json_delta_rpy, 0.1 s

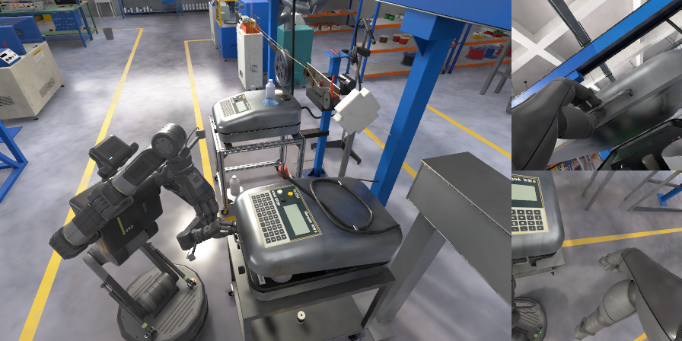R 481 4 1127, -31 0 -95, 95 0 -31, 96, tips 15 -12 123, 21 106 124, 4 106 125, -13 107 122, -28 104 102. L 447 210 759, 75 58 -30, -24 -19 -95, 0, tips 17 -57 118, 25 -59 125, 5 -49 121, -10 -43 56, -22 -42 51. Camera 927 -393 1710, -41 66 -62, 85 52 -1

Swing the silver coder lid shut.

{"right": {"position": {"x": 0.3, "y": -0.2, "z": -0.1}}, "left": {"position": {"x": -2.0, "y": -2.4, "z": -18.0}, "middle": {"middle_x": 0.3, "middle_y": -0.4, "middle_z": 1.0}}}
